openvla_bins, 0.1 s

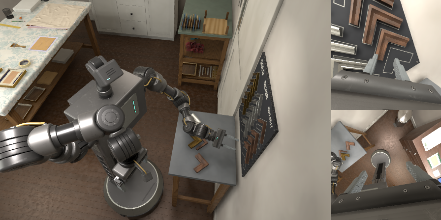R -109 223 744, 1 62 79, -54 67 -51, 110. L 403 198 1229, 90 33 -27, -32 94 10, 45. Base. Camera 2198, -1 -62 -79

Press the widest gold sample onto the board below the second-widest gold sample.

128 128 128 128 128 128 255 122 129 146 131 116 146 111 128 128 128
